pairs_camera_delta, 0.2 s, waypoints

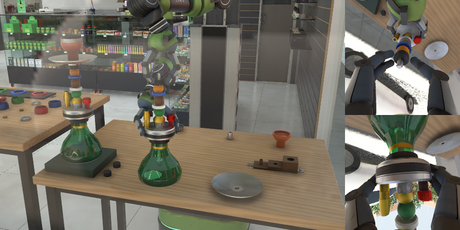R -45 48 1150, 25 82 -52, 95 -10 30, 94, tips 0 -54 145, 12 57 147, -12 57 147. L -40 -110 1097, -9 99 11, 97 6 25, 34, tips 0 26 145, 12 -26 147, -12 -25 146. Base. Camera 1277, 0 -95 -31

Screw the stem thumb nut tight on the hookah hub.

R: position x=+1 y=+0 z=+0 rotation rx=-0.1 ry=-0.1 rz=+0.3 grip=-15 thumb thumb_x=+0 thumb_y=+34 thumb_z=-3 index index_x=+0 index_y=-31 index_z=-1 middle middle_x=+0 middle_y=-30 middle_z=-1 | L: position x=+1 y=+0 z=+0 rotation rx=+0.1 ry=-2.6 rz=-0.6 grip=+1 thumb thumb_x=+0 thumb_y=+1 thumb_z=+0 index index_x=+0 index_y=+0 index_z=+0 middle middle_x=+0 middle_y=+0 middle_z=+0 | base forward=+0 left=+0 turn_left=+0.0
